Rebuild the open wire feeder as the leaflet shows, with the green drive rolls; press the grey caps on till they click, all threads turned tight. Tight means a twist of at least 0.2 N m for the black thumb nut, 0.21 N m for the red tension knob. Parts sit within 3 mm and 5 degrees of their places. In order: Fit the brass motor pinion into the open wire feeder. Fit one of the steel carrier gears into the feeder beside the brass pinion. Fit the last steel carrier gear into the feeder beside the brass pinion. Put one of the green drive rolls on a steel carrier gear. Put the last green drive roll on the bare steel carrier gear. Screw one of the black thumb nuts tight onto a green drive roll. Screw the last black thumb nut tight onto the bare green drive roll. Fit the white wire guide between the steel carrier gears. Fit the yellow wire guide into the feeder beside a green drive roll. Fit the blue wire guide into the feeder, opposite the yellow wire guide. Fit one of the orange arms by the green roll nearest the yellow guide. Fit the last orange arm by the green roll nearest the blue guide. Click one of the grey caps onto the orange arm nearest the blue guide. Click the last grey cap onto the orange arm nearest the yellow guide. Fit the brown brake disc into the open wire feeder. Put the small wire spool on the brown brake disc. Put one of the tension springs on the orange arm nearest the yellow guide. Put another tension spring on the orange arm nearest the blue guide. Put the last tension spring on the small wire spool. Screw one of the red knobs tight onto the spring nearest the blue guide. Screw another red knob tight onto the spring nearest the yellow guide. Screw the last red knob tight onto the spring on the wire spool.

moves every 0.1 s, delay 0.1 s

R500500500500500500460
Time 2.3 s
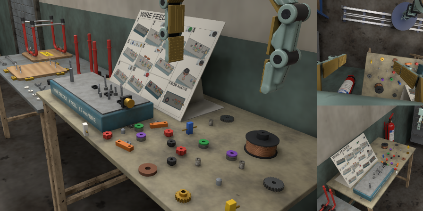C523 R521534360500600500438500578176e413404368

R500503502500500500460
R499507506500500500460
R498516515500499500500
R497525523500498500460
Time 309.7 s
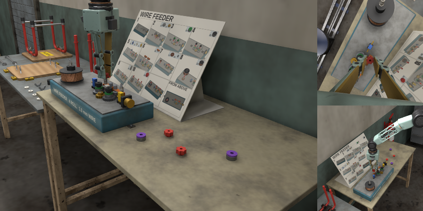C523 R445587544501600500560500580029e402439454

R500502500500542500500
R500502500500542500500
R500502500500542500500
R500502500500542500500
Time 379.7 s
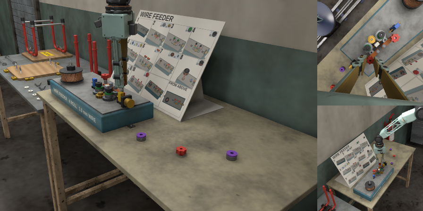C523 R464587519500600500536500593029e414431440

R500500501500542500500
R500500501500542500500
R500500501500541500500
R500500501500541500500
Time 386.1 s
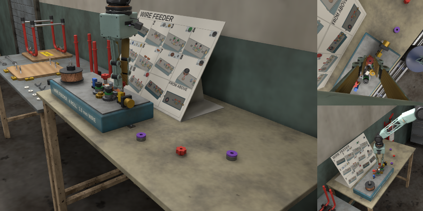C523 R464588519500600500442500419029e415431441

R499500501500542500500
R499500501500542500500
R500500501500541500500
R500500501500541500500
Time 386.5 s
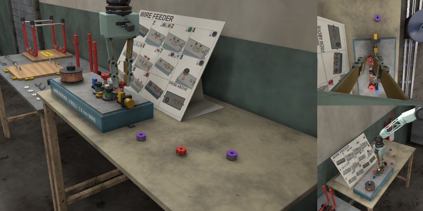C523 R464588519500600500405500468029e415431441

R500500501500542500500
R500500501500542500500
R500500501500541500500
R500500501500541500500
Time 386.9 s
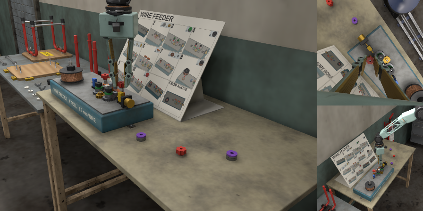C523 R464588519500600500404500528029e415431441

R500500501500542500500
R500500501500542500500
R500500501500542500500
R500500501500541500500
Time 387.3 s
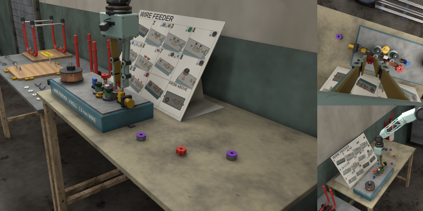C523 R464588519500600500439500579029e415431440

R500500501500541500500
R500500501500542500500
R500500501500542500500
R500500501499542500500
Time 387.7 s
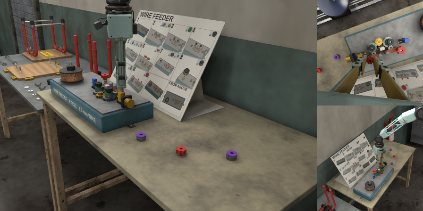C523 R464588519500600500503500600029e415431440

R500500501499542500500
R500500501500542500500
R500500501500542500500
R500500501500542500500
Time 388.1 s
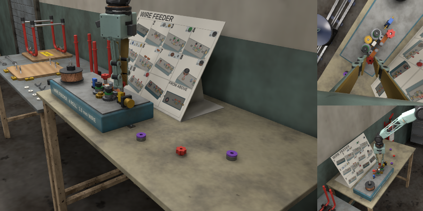C523 R464588520500600500553500584029e414431441

R500500500500542500500
R500500500500543500500
R500500500500544500500
R500500500500544500500
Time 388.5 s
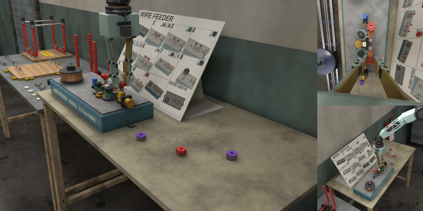C523 R464588520500600500592500539029e414431441

R500500500500540499500
R500500500500524500500
R500500500500509500500
hold
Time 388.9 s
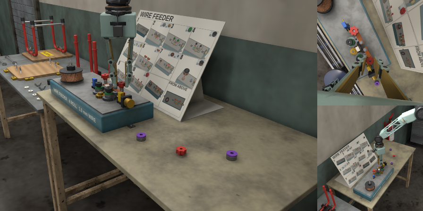C523 R464588520500600500600500505028e414431441

hold
hold
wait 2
R500499500500519500500
R500499500500535500500
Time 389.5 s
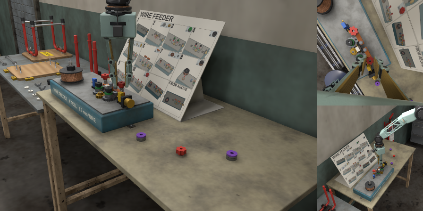C523 R464588520500600500600500495029e414431441

R500500500500531500500
R500500499500514500500
hold
hold
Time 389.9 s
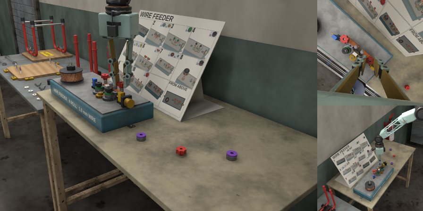C523 R464588520500600500595500468028e414431440

hold
R499500500500500500514
hold
hold
hold
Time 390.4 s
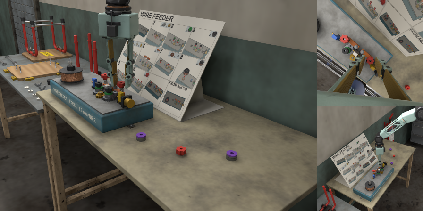C523 R464588520500600500595500468043e414431440

hold
R500499500
R500497500
R501491500
R501483499500499500500
R503471496500497500500
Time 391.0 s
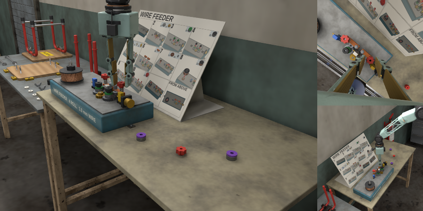C523 R464584519500600500595500469043e414429439

R506464492500494500500
R510467486499489500500
R514477481499484501500
R516491478499482501500
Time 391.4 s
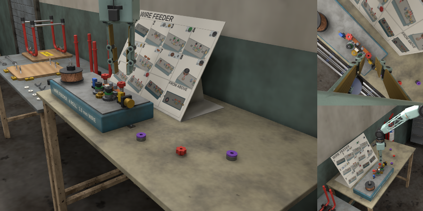C523 R467572515501600501598499481043e413422432

R517500477500481500506
R517508478499481500500
R517511477499481500500
R517513478499481500500
